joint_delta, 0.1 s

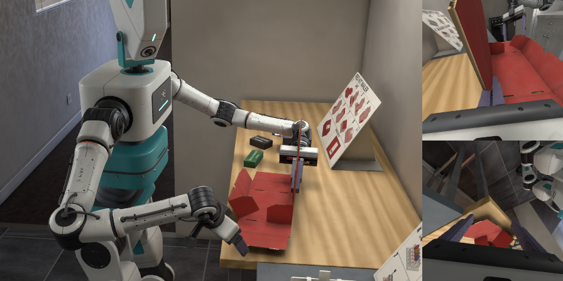R joints 2 63 -1 112 99 -78 -33, 394 -266 49, 14 64 -76, -83 50 27, 110. L joints 50 29 -45 58 114 -76 95, 562 79 42, -1 -90 -43, -100 2 0, 3. Torso joints 395. Base. Camera 572 -1452 830, -17 91 -38, 98 19 1

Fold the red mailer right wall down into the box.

R530474448522457515538500 L492495507485510495481497 B500500500
